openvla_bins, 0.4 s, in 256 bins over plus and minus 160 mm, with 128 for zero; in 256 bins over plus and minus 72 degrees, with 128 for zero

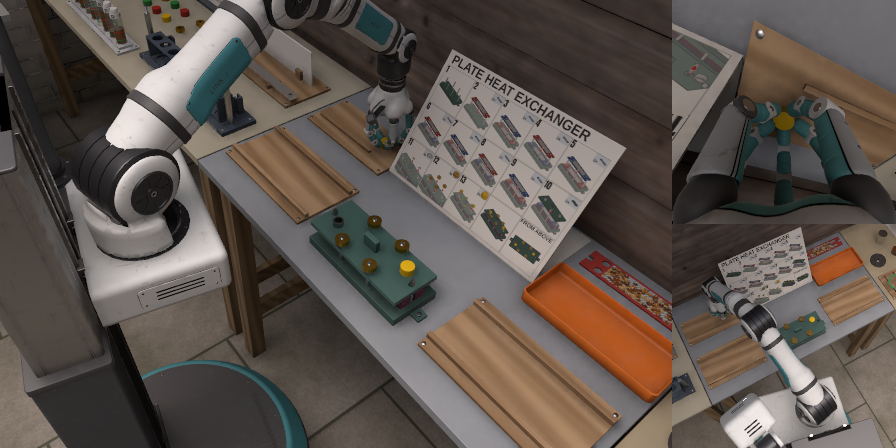R 122 -202 1408, -1 71 71, -13 -70 70, 22, tips 0 -19 146, 19 -6 146, 11 15 146, -11 15 147, -18 -6 146. Base. Camera 886, 2 -70 -71

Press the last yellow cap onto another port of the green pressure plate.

128 128 128 128 128 128 40 128 124 129 132 127 130 131 132 130 125 132 130 124 127 130 128 128 128
